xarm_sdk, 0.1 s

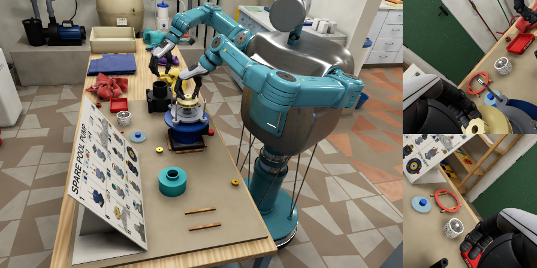R 427 -389 213, 0 0 -100, 100 0 0, 29, tips 15 25 124, 24 69 126, 7 69 125. L 452 -130 230, 1 -2 -100, -87 49 -2, 22, tips 15 -26 124, 24 -63 125, 6 -63 125. Base. Camera 954 649 735, -48 -65 -59, -83 55 7
right.set_servo_cartesian([426.7, -388.6, 212.6, -179.8, 0.0, 90.0])
right.set_gripper_position(254)
right.move_thumb(14.7, 25.0, 124.2)
right.move_index(24.4, 68.5, 125.6)
right.move_middle(6.7, 69.0, 125.2)
left.set_servo_cartesian([451.8, -130.5, 229.5, -179.1, -0.6, -119.3])
left.set_gripper_position(191)
left.move_thumb(14.7, -26.0, 124.0)
left.move_index(24.3, -62.5, 125.3)
left.move_middle(6.0, -62.7, 124.6)
base.move(0.0, 0.0, 0.0)

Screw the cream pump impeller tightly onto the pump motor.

right.set_servo_cartesian([426.7, -388.6, 212.5, -179.8, 0.0, 90.0])
right.move_thumb(14.9, 24.8, 124.3)
right.move_index(24.3, 68.2, 125.5)
left.set_servo_cartesian([453.0, -132.3, 229.5, -179.2, -0.6, -119.3])
left.set_gripper_position(60)
left.move_thumb(15.9, -41.7, 119.9)
left.move_index(22.7, -54.8, 122.4)
left.move_middle(5.7, -55.9, 121.8)
base.move(0.1, 0.2, 0.0)
